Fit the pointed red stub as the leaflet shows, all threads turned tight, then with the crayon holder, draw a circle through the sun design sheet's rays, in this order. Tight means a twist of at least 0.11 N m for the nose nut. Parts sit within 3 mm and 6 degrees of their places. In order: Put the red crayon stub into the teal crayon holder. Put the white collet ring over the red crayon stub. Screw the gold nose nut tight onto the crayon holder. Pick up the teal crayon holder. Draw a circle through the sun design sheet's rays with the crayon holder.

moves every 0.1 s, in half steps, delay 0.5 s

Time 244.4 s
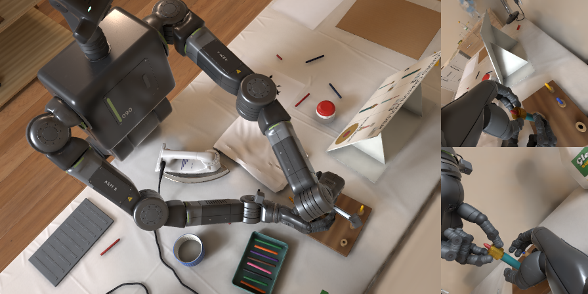C560 R540801365591500542542500409029t515525624i524569625m506569625r490540566l479539560e417771359 L540788366496600503445500417017t515469624i524436625m506439626r490459560l478459554e495728415

Rt500504500i500494500m500495500
Rt500504500i500494500m500495500
Rt500501499i500498499m500499499
Rt500509497i499496498m500496498r500500499l500500499
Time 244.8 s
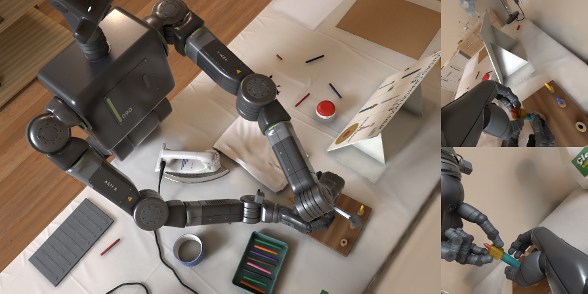C560 R540801365591500542542500409020t515529624i524564626m506564625r490540566l479539559e417771359 L540788366496600503445500417017t515469624i524436625m506439626r490459560l479459554e495728415

Rt501517494i498493497m500493496r500500497l500500497
Rt502520493i498490496m500491495
Rr500500497
Rm499491496r500500497l501501498
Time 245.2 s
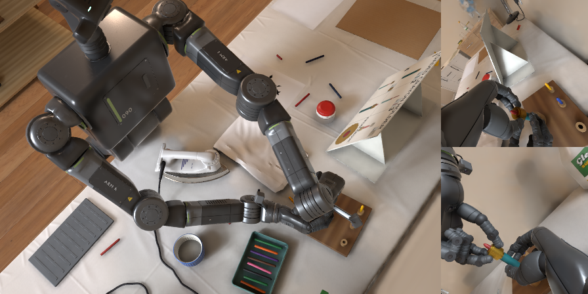C560 R540801365591500542542500409013t515531625i524559626m506559626r490540566l479539559e417771359 L540788366496600503445500416017t515469624i524436625m506439626r490459560l479459554e495728415

Rl501501498
Rr500500497l501501498
Rr500500497l500500498
L499498503500504500500t501491498i499505499m500504498r500500499
